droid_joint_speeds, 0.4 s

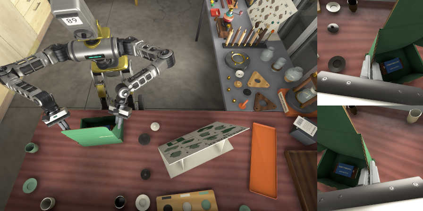R joints 108 49 -100 108 -100 57 -142, 539 -145 178, 56 28 -78, 45 -90 0, 2. L joints 113 45 -106 107 81 -54 42, 540 125 178, 56 -29 -78, -44 -90 1, 2. Torso joints 303. Base. Camera 876 333 1014, -46 2 -89, 10 99 -3

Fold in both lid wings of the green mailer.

[0.07, -0.49, -0.08, 0.14, -0.54, 0.71, 1.69, 0.96, 0.07, -0.52, -0.06, 0.09, -0.48, -0.70, 1.69, 0.96, 0.000, 0.000, 0.000, 0.000]
